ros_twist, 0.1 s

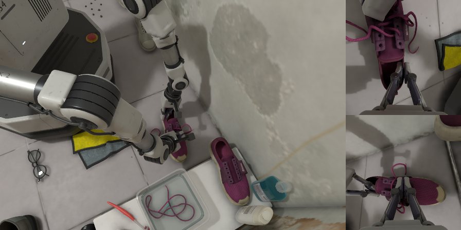R 631 -65 92, 25 63 -74, 65 -67 -35, 2. L 538 6 63, -11 -35 -93, -85 -45 27, 4. Camera 648 -360 947, -8 40 -91, 95 32 5

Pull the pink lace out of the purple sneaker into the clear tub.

right_twist: {linear: {x: 0.004, y: -0.029, z: 0.058}, angular: {x: 0.00, y: 0.00, z: 0.00}}
right_gripper: {position: 0.000}
left_twist: {linear: {x: 0.000, y: 0.000, z: 0.000}, angular: {x: 0.00, y: 0.00, z: 0.00}}
left_gripper: {position: 0.000}
